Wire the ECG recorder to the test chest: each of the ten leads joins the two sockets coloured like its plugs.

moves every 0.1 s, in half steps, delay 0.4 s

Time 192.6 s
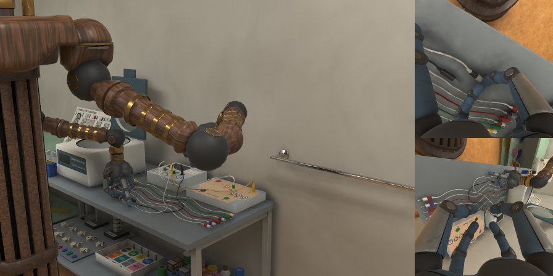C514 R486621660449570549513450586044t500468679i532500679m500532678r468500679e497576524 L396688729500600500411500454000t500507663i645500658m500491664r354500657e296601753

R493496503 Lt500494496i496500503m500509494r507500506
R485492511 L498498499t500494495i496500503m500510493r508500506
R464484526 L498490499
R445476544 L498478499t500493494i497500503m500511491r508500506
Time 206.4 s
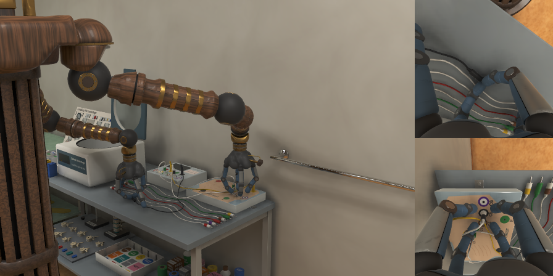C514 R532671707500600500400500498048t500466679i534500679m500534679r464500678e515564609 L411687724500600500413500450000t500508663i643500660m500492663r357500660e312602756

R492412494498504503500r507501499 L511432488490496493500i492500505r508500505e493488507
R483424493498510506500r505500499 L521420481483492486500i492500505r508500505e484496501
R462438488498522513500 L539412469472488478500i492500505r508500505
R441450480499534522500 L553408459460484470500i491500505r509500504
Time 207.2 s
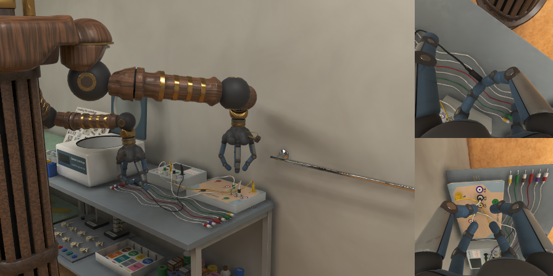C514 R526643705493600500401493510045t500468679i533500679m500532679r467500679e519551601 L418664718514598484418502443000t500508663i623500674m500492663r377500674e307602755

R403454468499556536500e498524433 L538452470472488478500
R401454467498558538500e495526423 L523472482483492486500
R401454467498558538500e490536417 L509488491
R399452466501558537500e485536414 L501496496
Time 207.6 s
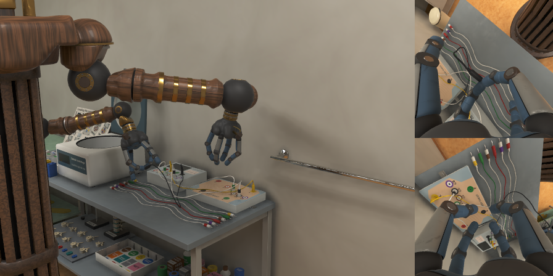C514 R506632698472596508417472547045t500468679i533500679m500532679r468500679e520553587 L433644707542580457428501431000t500508663i617500676m500492663r384500677e301614744

R399454466501556537500e481532409 L498500499498500499500
R400454464499556536500
R409460470500550532500
R417470478500542527500
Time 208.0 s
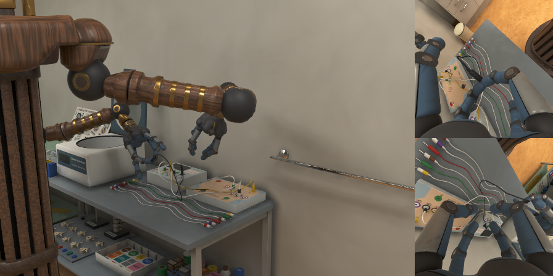C514 R484622692455586523454455577045t500468679i533500679m500532679r468500679e519558568 L437639704551571452431500428000t500508663i616500677m500492663r384500677e301617740

R433490494501530523500
R446514511501518513500e493526500
R454538527501508506500e500526527
R455552537e503532548
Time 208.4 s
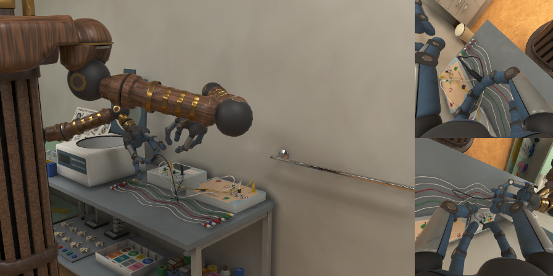C514 R464612685450575542498450587045t500468679i533500679m500532679r468500679e514563551 L437639703551570451431500428000t500508663i616500677m500492663r384500677e301618740

R454558541e502538556
R455556539e501536554 L497498498
R461548531500500500500
R468538524
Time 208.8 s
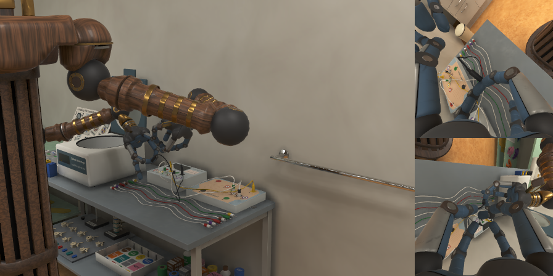C514 R453617689449571549513450586045t500468679i533500679m500532679r468500679e513569555 L438639704551571451431500428000t500508663i616500677m500492663r384500677e301618740

R480524515
R490510508
R496502502
R498500499
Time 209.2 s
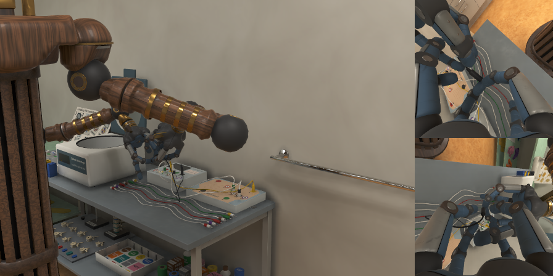C514 R444629697448570549513450586045t500468679i533500679m500532679r468500679e513577565 L437639704551571451431500428000t500508663i616500677m500492663r384500677e301618740

hold
hold
hold
hold
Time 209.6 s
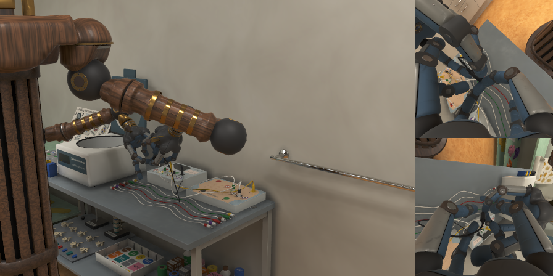C514 R442631699449571549513450586045t500468679i533500679m500532679r468500679e513578566 L437639704551571451431500428000t500508663i616500677m500492663r384500677e301618740

L497500498
hold
L497498498
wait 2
Rt500503500i497500500m500497500r503500500
Rt500505500i495500500m500495500r505500500
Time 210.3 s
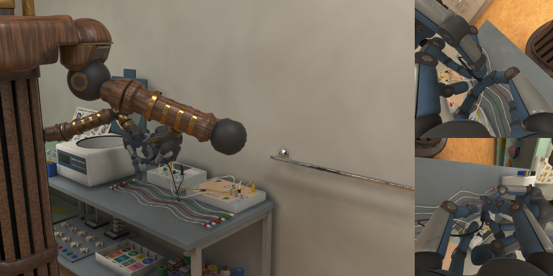C514 R442631699449571549513450586045t500468679i533500679m500532679r468500679e513578566 L437639703551571451431500428000t500508663i616500677m500492663r384500677e301618740

R498500499501500498500t500506500m500495500r505500500
R499502502501502498500t500506500i495500500m500495500r505500500
Rt500506500i495500500m500495500r505500500
Rt500506500i495500500m500495500r506500500
Rt500506500i495500500m500495500r506500500
Rt500506500i495500500m500495500r506500500
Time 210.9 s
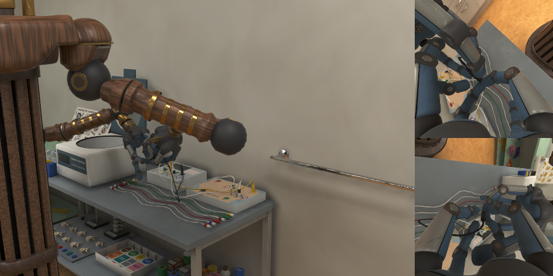C514 R442631699449571549513450585033t500474679i528500679m500527679r473500679e512578566 L437639703551571451431500428000t500508663i616500677m500492663r384500677e301618740

Rt500506500i494500500m500494500r506500500
Rt500506500i494500500m500494500r506500500
Rt500501499i494500499m500494499r506500499
Ri494500499m500494499r507500499
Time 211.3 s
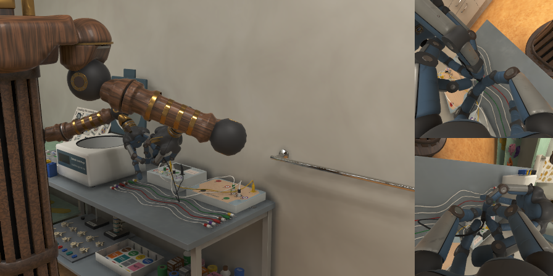C514 R442631699449571550514450585020t500482679i522500679m500521679r480500679e512578566 L437639703551571451431500428000t500508663i616500677m500492663r384500677e301618740

Ri494500500m500494500r502500499
Rt500502499i499500499m500499499r503500498
Rt500516491i480501486m500480486r522501485
Rt500527482i465501472m500466472r538501471
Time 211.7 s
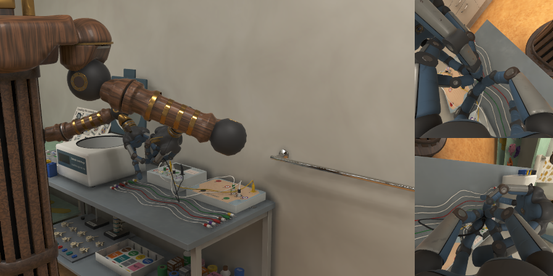C514 R442631699449571549514450585011t500484679i515500679m500515679r485500680e512578566 L437639703551570451431500428000t500507663i616500677m500492663r384500677e301618740

Rt500527481i464500471m500464471r539501470
Rt500526482i465500472m500465472r538500471
Rt500525483
hold
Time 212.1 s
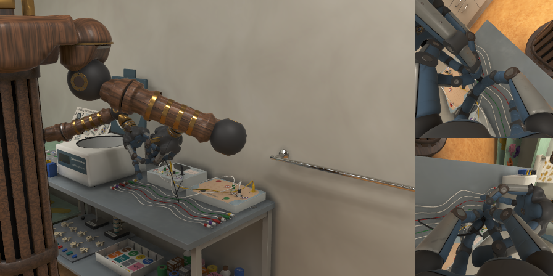C514 R442632699449571549514450585006t500487678i513500678m500512678r487500678e512578566 L437639703551570451431500428000t500507663i616500677m500492663r384500677e301618740

Lt500487488m500520482
Lt500495496m500508494
Lt500501500m500499500
hold
Lt500502500m500498500
Lt500503500m500497500
Lt500506500i507500497m500493500r493500497
Lt500506500i518500490r483500491
Li520500488r478500486
Li519500488r481500487
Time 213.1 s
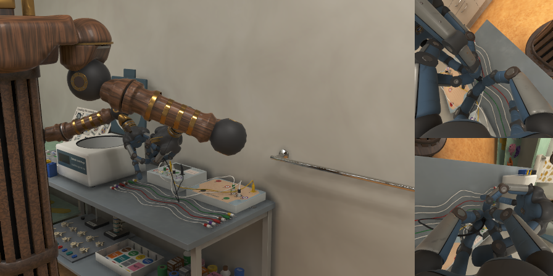C514 R442631699450571549514450585006t500487678i513500677m500512678r487500678e512578566 L437639703551571451431500428000t500510663i616500677m500490663r384500677e301618740

Li514500490r487500490
Li505500496r492500494
Rt500527481i463500470m499463470r539500469 Li507500495r496500496
Rt500530478i459500464m499459464r543500463 L497498500i508500494r498500498
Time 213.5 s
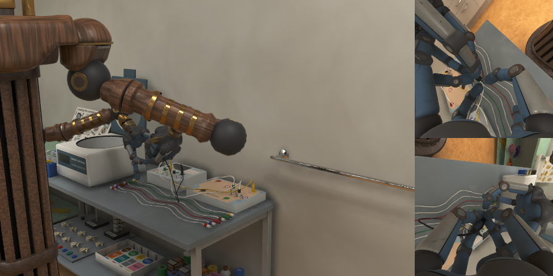C514 R442631699449571550514450585006t500487678i513500677m500512678r487500678e512578566 L437639703551571451431500428012t500516663i637500665m500484663r363500665e301618740

Rt500525483i464499472m499464472r538500471 L494502501i510500491
Rt500528480i461499468m500461467r541500466 L491506506i509500492r499500499
R500500497t500531476i457499462m500457461r545500460 L486508510i512500488
R507500490t500531477i458500463m499457463r545500461 L478500517i509500492
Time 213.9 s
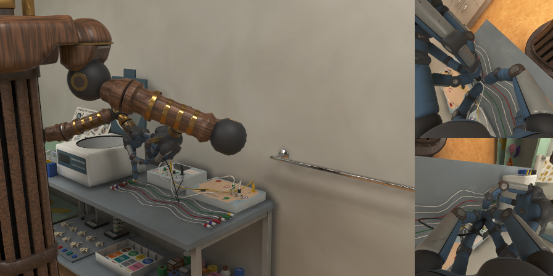C514 R442631699450571549513450586006t500487678i513500677m500512677r487500678e512578566 L437639704551571451431500428012t500516663i640500663m500484663r355500658e301618740

R517500483t500526482i463499471m499463471r539500470 L471490524i503500497
R533500474502494497500t500525484i465499473m499465473r537500472 L463478532i498500502e470480511
R547502475500486493500t500525483r537500471 L459472537i496500503e466476513
R556506490499474484500 L460472536501502498500e470478511
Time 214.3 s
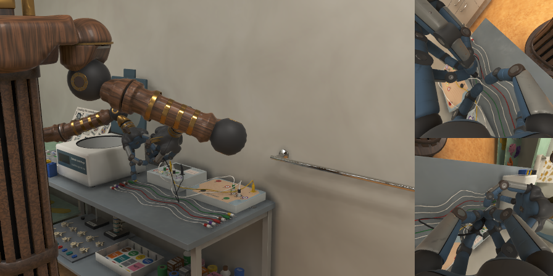C514 R443631699450571549514450585005t500487678i513500677m500512677r487500678e512578565 L434640706551570451431500427012t500516663i649500655m500484663r355500658e297618739

R558510511499462477500t500528479i461499467m499461467r541500465 L463476535504506498500i499500501
R554512531500452473500t500532476i457499462m500457462r545500460e527458587 L462478540509514491500
R552514544500446468500t500535472i454500456m500454456r549500454e525452610 L457474548516524484500
R550514547500442466500t500534473e520450614 L443468560524534476500
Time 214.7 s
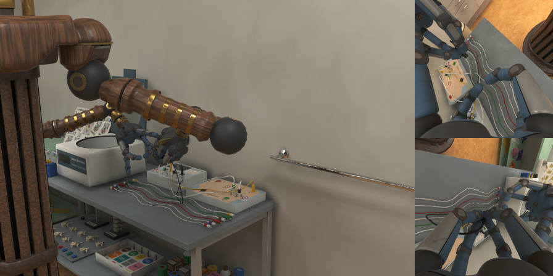C514 R453632694449574544501449586006t500487678i513500677m500512677r487500678e513574562 L426635713552570451431501428012t500516663i645500658m500484663r354500658e289614740

R548512546501442464500i454499457r548500455e511452616 L432462569530542472500
R549512545501444464500e503456610 L428458574531544470500
R549514545501444464500e497458605 L431458571531542470500
R551514543500444466500e491460604 L444466559526536477500
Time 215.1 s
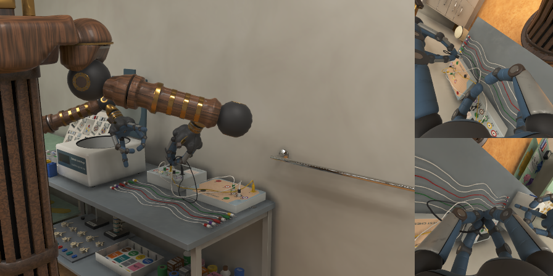C514 R465636702453585525457453577005t500487678i512500677m500512677r488500678e518564583 L417629724552570451421518442012t500516663i646500657m500484663r354500658e281608741

R552516544500444466500e486462596 L460476543519526484500
R552516544501444464500e482468588 L479486522511514491500
R550518540503446465500e481470579 L491494506504506498500
R543526536502452470500
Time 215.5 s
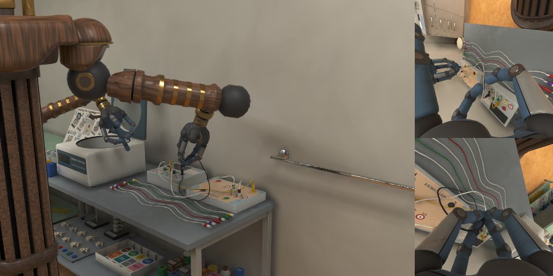C514 R477640712469595508419469549005t500487678i512500677m500512677r488500678e518555605 L402621740552570451415545475012t500516663i646500657m500484663r354500658e271601741

R536534528501460474500 L500498497500500500500
R523548516501474481500
R513558506502486490500
R506560499502494494500e488532516
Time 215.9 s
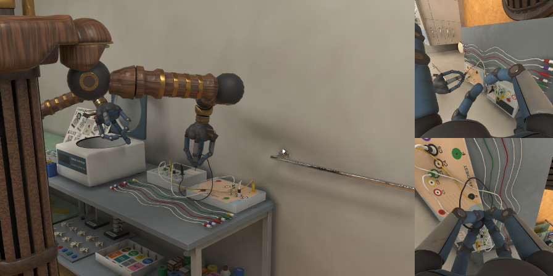C514 R488645721490600500401490512005t500487678i512500677m500512677r488500678e514549621 L399619743551570451415550483012t500516663i646500657m500484663r354500658e269600742

R502550497t500532475i456499460m499456459r546500458e491524513
R498532496t500527481i462499469m499461468r541500467e494518505
R500516497t500524483i465499473m499465472r537499471e496512502
hold
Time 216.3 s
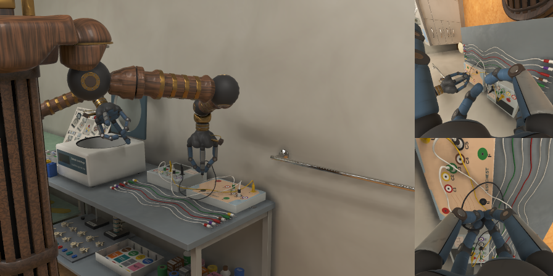C514 R492656724499600499400499498005t500487678i512500677m500512677r488500678e511553627 L399619743551570451415550483012t500516663i646500657m500484663r354500658e269600741

hold
hold
R500500497
L501498496
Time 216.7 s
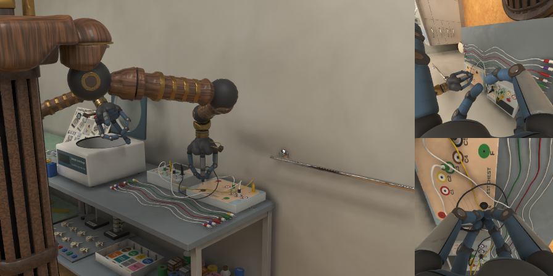C514 R492661724500600499400500498006t500487678i513500677m500512677r487500678e510556627 L399619743552570451415550483012t500516663i646500657m500484663r354500658e269600741

R501500496 L502498494
hold
hold
hold
R500500497
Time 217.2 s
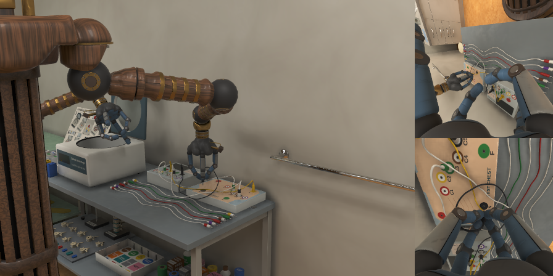C514 R492661724500600499400500498006t500487678i513500677m500512677r487499678e510556627 L399619743552570451415550483012t500516663i646500657m500484663r354500658e269600741

R501502498
R501506498
R500512497
R500518497
R500520497
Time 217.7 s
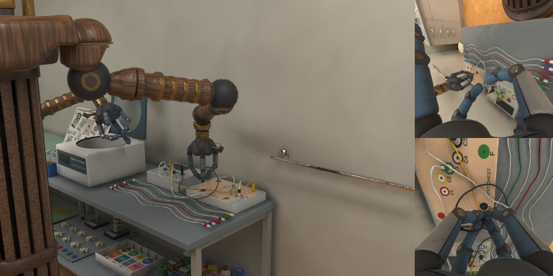C514 R492662724500600499400500498006t500487678i513500677m500512677r487499678e510556627 L399619743552570451415550483012t500516663i646500657m500484663r354500658e269600741

R500522497
R500522497
R500522497
R500522497
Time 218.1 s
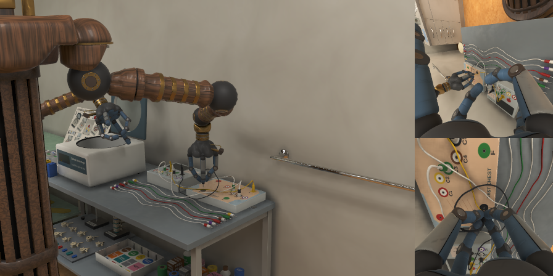C514 R492665724500600499400500498006t500487678i513500677m500512677r487499678e510559628 L399619743552570451415550483012t500516663i646500657m500484663r354500658e269600741

R498526496t500528480i461499468m499461468r541500466e493514507
R500526497t500531477i457499462m499457462r545500460e492510511
R501530496t500535472i454500456m500454456r548500454
R501534496
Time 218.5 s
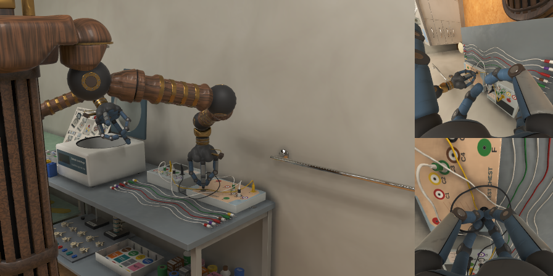C514 R492670724500600500400500498006t500487678i513500677m500512677r487499678e509562628 L399619743552570451415550483012t500516663i646500657m500484663r354500658e269600741

R501528496i454500457r548500455
R501530496t500534473
hold
hold
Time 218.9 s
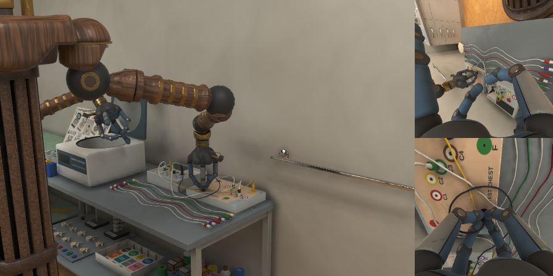C514 R492672724500600500400500498005t500488677i513500677m500512677r488500677e508562629 L399619743552570451415550483012t500516663i646500657m500484663r354500658e270600742

R500520497t500518488i473500482m500473482r528500481 L503498500
R500512497t500499500i499500500m500499500r501500500
R501506496i501500500m500501500r499500500
R501502496t500499500r499500500
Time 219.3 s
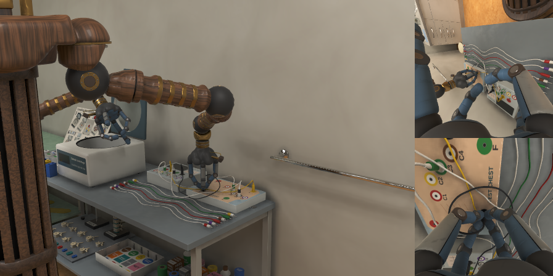C514 R492672724500600500400500498005t500488677i513500677m500512677r488500677e508562629 L399619743552570451415550483012t500516663i646500657m500484663r354500658e270600742

R498500496t500499499i501500499m500501499r499500499
R498496496t500498499i501500499m500501499r498500499
R498494496t500497499i502500499m500502499r497500499
R500488497
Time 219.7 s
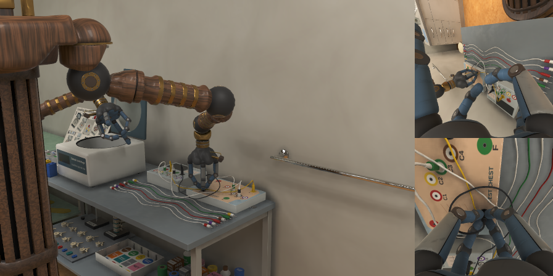C514 R493672724500600499400500498010t500486678i515500678m501515678r486500678e508562629 L399619743551570451415550483012t500516663i646500657m500484663r354500658e270600742

R500470497t500499500m500502500r497500500
R500450497t500498501i502500501m500502501r497500501
R500428497t500498502i502500502m499503502e510462497
R501412498t500498502i502500502e512448494
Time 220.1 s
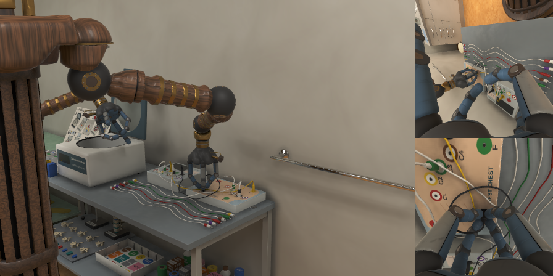C514 R492671724500600500400500498015t500483677i517500677m501517677r483500677e509562629 L399619743552570451415550483012t500516663i646500657m500484663r354500658e269600742

R502416497t500498501i502500501r498500501e508454499
R500430497e506462499
R500454497m500501500
R500478497
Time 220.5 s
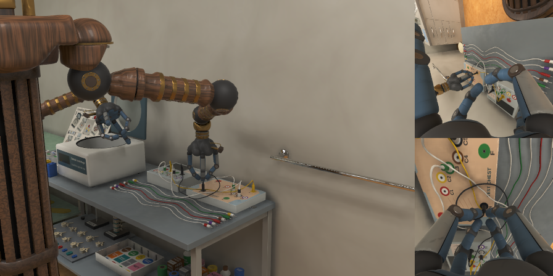C514 R492657724500600500400500498020t500480678i520500679m500520678r481500678e511553626 L399619743552570451415550483012t500516663i646500657m500484663r354500658e270600741

R501492498
hold
hold
hold
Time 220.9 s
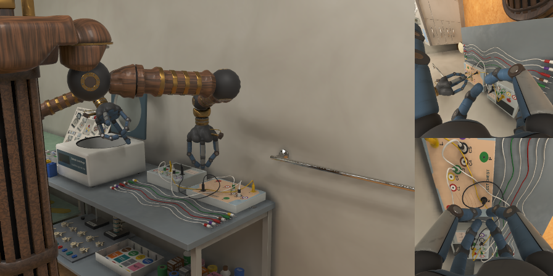C514 R492646724500600500400500498022t500479679i521500679m500520679r479500678e513547625 L399619743552570451415550483012t500516663i646500657m500484663r354500658e270600742

Lt500504503i498500501m500496503r501500501
Lt500524515i490500508m500476515r510500508
Lt500551520i478500515m500444521r522500516
Lt500570514i470500518m499421513r530500518
Lt500564501i474500513m499436501r526500513
Lt500542495i484500507m500459494r516500507
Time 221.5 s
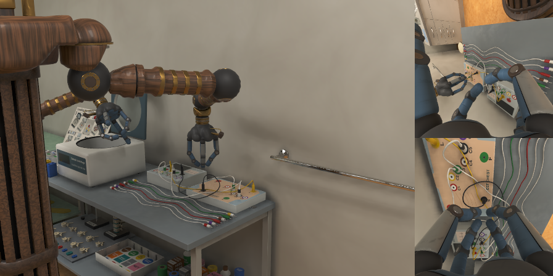C514 R492646724500600500400500498022t500479679i521500679m500521679r479500679e512547626 L399619743552570451415550483018t500519665i644500659m500482665r355500658e270600742

hold
Lt500507498m500492498
hold
Rt500496502i507500503m500504502r493500503
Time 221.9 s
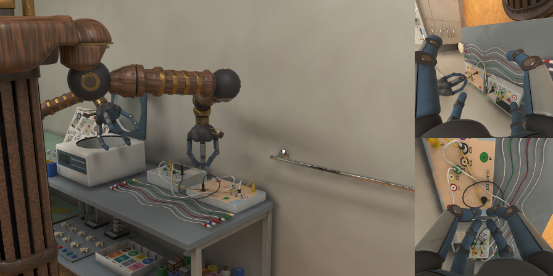C514 R493646724500600499400500498022t500479679i521500679m500521679r479500679e513547626 L399619743552570451415550483176t500598682i614500677m500402682r386500677e270600742

Rt500474508i538500509m500526508r462500510
Rt500443508i572500506m500557508r428500506
Rt500435502i606500481m500575500r394500481
Rt500441492i585500473m500563492r415500472
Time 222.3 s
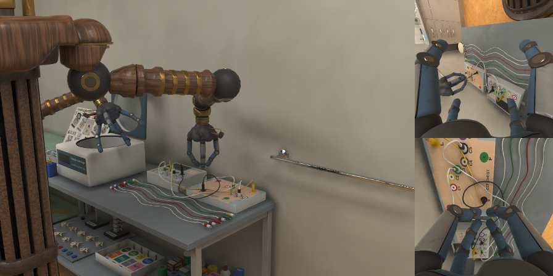C514 R492646724500600499400500498022t500479679i521500679m500521679r479500679e513547626 L399619743552570451415550483196t500610679i610500679m500390679r390500679e270600742

Rt500464491i550500475
Ri518500487r482500487
Ri508500493r491500492
Rt500499500
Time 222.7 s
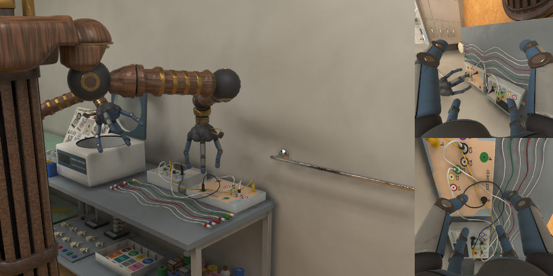C514 R493646724500600499400500498150t500415686i612500680m500585687r388500680e513547626 L399619743552570451415550483196t500610679i610500679m500390679r390500679e270600742

Rt500509500i505500495m500497500 Lt500495500i496500500m500503500r503500500
R499498494500502500500t500514500m500491500r498500499 Lt500490500i491500500m500509500r509500500
R500500490500506500500t500512500i504500496m500488500 Lt500488500i488500500m500512500r512500500
R504500481502516501500t500508500m500489500 Lt500490500i488500500m500511500r511500500
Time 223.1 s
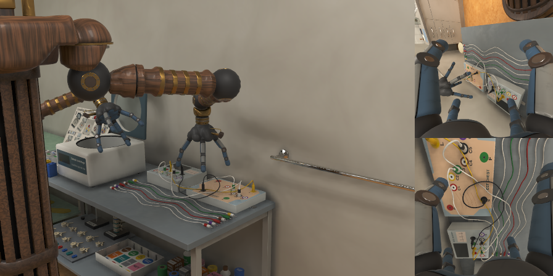C514 R492646724500600499400500498195t500389679i641500662m500609679r357500659e513547626 L399619743552570451415550483196t500610679i610500679m500390679r390500679e270600742

R506502467502526501500t500505500m500489500 Lt500494500i489500500m500511500r511500500
R509502453500538500500t500504500m500489500 Lt500495500i489500500m500511500r511500500
R510504441500550500500t500505500m500489500e515502454 Lt500495500i488500500m500511500r511500500
R512504435500558500500t500507500m500489500e516500445 Lt500494500i488500500m500511500r511500500
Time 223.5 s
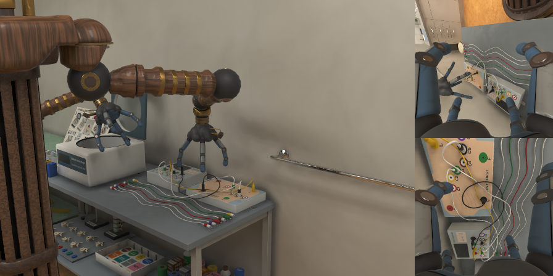C514 R492646723500600499400500501175t500403679i641500662m500598679r353500657e513547624 L399619743552570451415550483177t500598679i598500679m500401679r401500679e270600742

R512506430500560500500t500508500m500489500e515504444 Lt500492500i488500500m500511500r511500500
R512508430499560502500t500508500m500489500e513506443 Lt500492500i488500500m500511500r511500500
R512506430499562502500t500507500m500489500 Lt500491500i488500500m500511500r511500500
R513504429498562499500t500507500m500488500 Lt500491500i488500500m500512500r511500500
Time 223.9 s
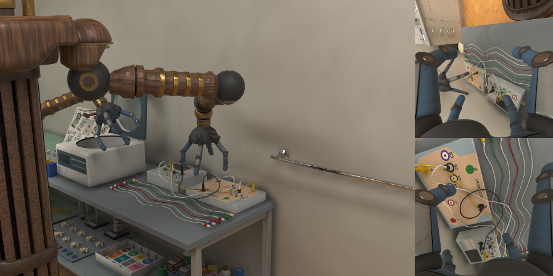C514 R495647713500600500406500534155t500410679i641500662m500585679r354500657e517547612 L399619743552570451415550483156t500590679i584500679m500415679r415500679e270600741

R512506428498560499500t500508500m500488500 Lt500491500i488500500m500512500r512500500
R511506429499560502500t500508500m500488500e505508437 Lt500491500i488500500m500512500r512500500
R512506430499562502500t500508500m500488500e503506436 Lt500490500i488500500m500512500r512500500
R512506430500562500500t500511500m500487500e500510437 Lt500488500i488500500m500512500r513500500
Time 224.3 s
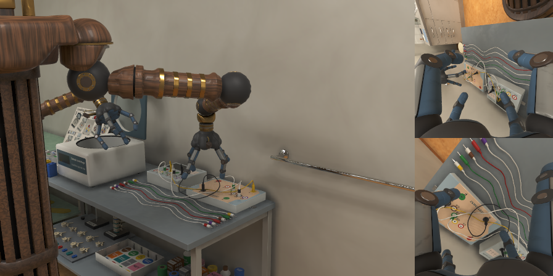C514 R497649698500600500432500573131t500420679i641500662m500571679r354500658e520548598 L399619743552570451415550483132t500580679i569500679m500428679r428500679e270600741

R511506429500562500500t500512500m500487500e497516434 Lt500488500i488500500m500513500r513500500
R511506429499562502500t500512500m500487494e495514438 Lt500488500i488500500m500513500r513500500
R511506429499560502500t500513499m500487488 Lt500488500i487500500m500513500r513500500
R512506430498560499500t500513499m500489486 Lt500488500i487500500m500513500r513500500
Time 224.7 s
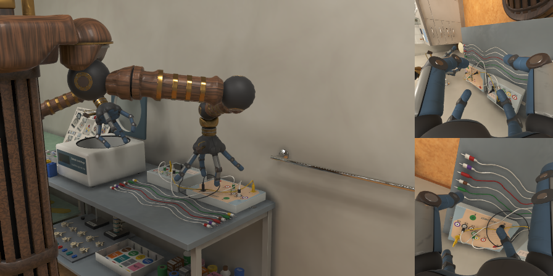C514 R501650681500600500479500598102t500433679i641500662m500555679r354500658e521550582 L399619743552570451415550483101t500565679i553500679m500445679r445500679e270600741

R511506432498560499500t500513496m500489490 Lt500488500i494500500m500508500r508500500
R509510435499558502500t500511492m500488495e487512439 Lt500487500i494500500m500506500r507500500
R510518441499552502500t500510489m500489498e485516445 Lt500487500m500504500
R507534451500542500500t500511488m500490499e483532459 Lt500497498i492500497m500508497r508500497
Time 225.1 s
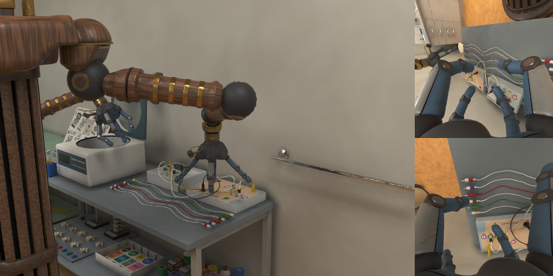C514 R503652667500600500520500598072t500447679i641500662m500539670r354500658e519553566 L399619743552570451415550483073t500551679i540500679m500458679r459500679e270600742

R505554465498530499500t500511492m500489499e486540475 Lt500488494i480500490m500521490r521500490
R502570480498518499500t500508497m500495500e489544495 Lt500497499i496500498m500504498r504500498
R500578490500508500500t500506499m500495500e489546505 Lt500488497i489500495m500512495r512500495
R498572496t500504500m500497500e491542509 Lt500483492i480500488m500520488r520500488
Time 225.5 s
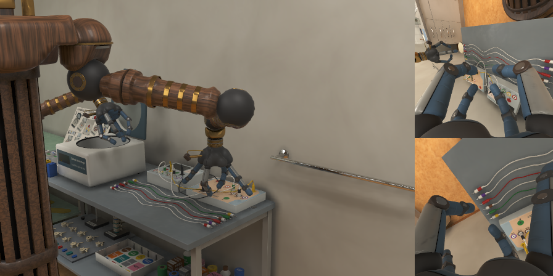C514 R505655654499600500558500581043t500463669i641500662m500526663r354500658e516558553 L399619743552570451415550483049t500535679i533500679m500466679r467500679e270600741

R498556499t500504500 Lt500504503i511500505m500490505r489500505
R497532498t500506500
R498514499t500506500
Rt500505500
